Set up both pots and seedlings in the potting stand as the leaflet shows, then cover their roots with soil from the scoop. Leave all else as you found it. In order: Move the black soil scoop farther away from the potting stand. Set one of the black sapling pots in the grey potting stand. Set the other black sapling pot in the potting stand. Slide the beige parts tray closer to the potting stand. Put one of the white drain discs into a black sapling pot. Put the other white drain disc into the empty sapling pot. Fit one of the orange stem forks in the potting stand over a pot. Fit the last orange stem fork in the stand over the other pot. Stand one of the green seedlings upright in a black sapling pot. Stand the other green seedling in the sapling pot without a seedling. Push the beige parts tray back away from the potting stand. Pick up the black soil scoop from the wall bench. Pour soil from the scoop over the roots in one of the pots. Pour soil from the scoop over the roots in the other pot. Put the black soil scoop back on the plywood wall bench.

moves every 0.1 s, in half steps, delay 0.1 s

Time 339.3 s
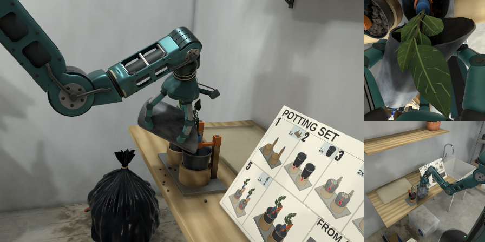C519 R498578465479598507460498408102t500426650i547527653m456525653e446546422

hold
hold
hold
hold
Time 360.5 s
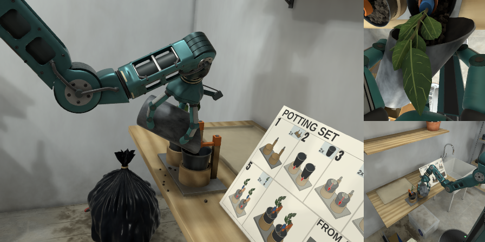C519 R499577462471595511479505402102t500426650i547527653m456525653e452542419

R502498495503490501500
R493498509503518501500
R488498518501532502500
R490496519500528500500
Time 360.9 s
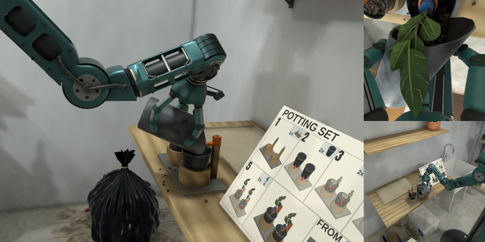C519 R500577460470595509487506401102t500426650i547527653m456525653e454541419

R499498503500502500500
R508498484501476502500
R515498474503462501500
R514498477503464501500
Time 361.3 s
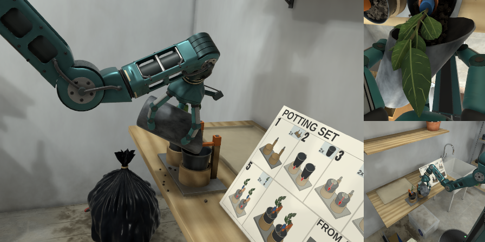C519 R500577461470595510484505401102t500426650i547527653m456525653e454541419

R503498492501490502500
R491496510500518500500
R487496521500530500500
R490496519503528501500
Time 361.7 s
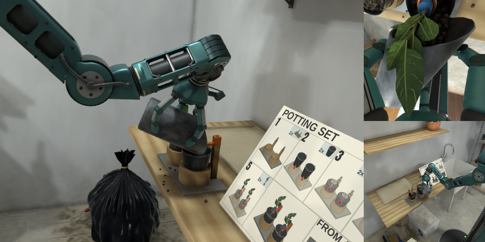C519 R501577459468595508492506400102t500426650i547527653m456525653e456539419

R498498501503504501500
R507500484500478500500
R509498485500478500500
hold
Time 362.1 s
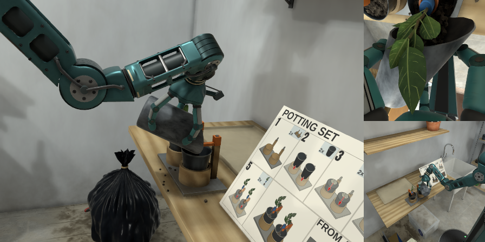C519 R500577460469594510489506401102t500426650i547527653m456525653e455540419

hold
hold
hold
hold
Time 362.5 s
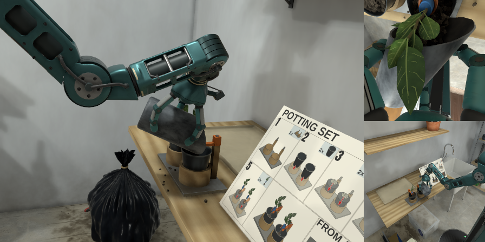C519 R500576459468594508493506400102t500426650i547527653m456525653e456539419

hold
hold
hold
hold
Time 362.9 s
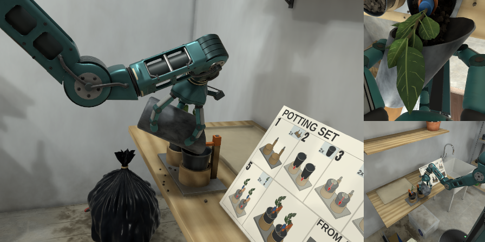C519 R501577459468594508493506400102t500426650i547527653m456525653e456539419

hold
hold
hold
hold
